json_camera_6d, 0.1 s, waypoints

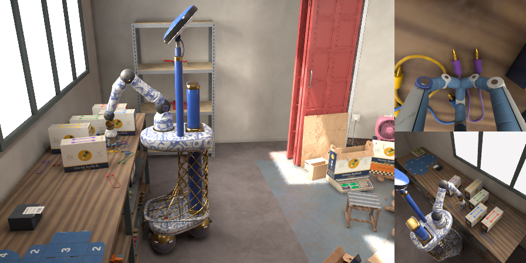R -628 110 2597, -3 89 46, 15 -45 88, 0, tips 0 -8 134, 7 4 135, -6 4 132. Base. Camera 1039, -1 -93 -36
{"arm": {"position": [-0.628, 0.110, 2.597], "rotation": [-0.989, -0.091, 0.116, 0.145, -0.449, 0.882], "gripper": 0.000, "thumb": [0.000, -0.008, 0.134], "index": [0.007, 0.004, 0.135], "middle": [-0.006, 0.004, 0.132]}, "base": [0.000, 0.000, 0.000]}

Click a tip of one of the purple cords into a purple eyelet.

{"arm": {"position": [-0.628, 0.099, 2.593], "rotation": [-0.989, -0.088, 0.117, 0.144, -0.449, 0.882], "gripper": 0.000, "thumb": [0.000, 0.001, 0.128], "index": [-0.004, -0.003, 0.126], "middle": [0.002, -0.001, 0.126]}, "base": [0.000, 0.000, 0.000]}
